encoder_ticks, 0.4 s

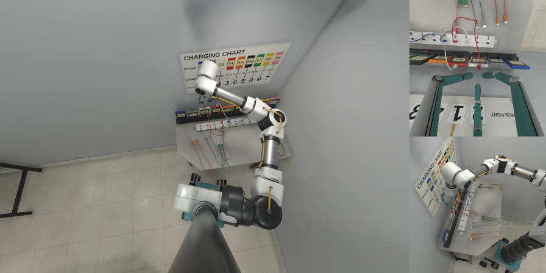R joints 86 9 -74 94 77 -100 -1, 591 117 263, 17 7 -98, 11 99 9, 26, tips 0 -19 200, 16 10 200, -17 10 200. Torso joints 431. Base. Camera 40 9 1080, 35 7 -93, 20 -98 0
3026,2150,1204,3122,2924,907,2037,26,0,-19,200,16,10,200,-17,10,200,431,0,0,2048

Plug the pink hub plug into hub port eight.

3031,2306,1183,3416,2992,913,2187,26,0,-19,200,17,10,200,-17,10,200,431,0,0,2048
